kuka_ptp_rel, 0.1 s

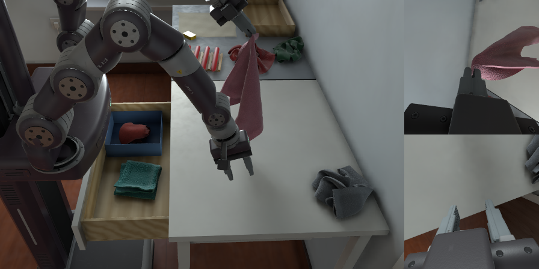R joints 1 38 -5 115 1 13 -92, 523 -195 276, 33 0 -94, 94 0 33, 45. L joints -10 4 14 94 -12 25 -74, 567 116 523, 69 -4 -72, -72 4 -69, 3. Torso joints 675. Base. Camera 377 -855 1015, 5 74 -67, 100 -4 2

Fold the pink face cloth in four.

L: GRIP(4.9)
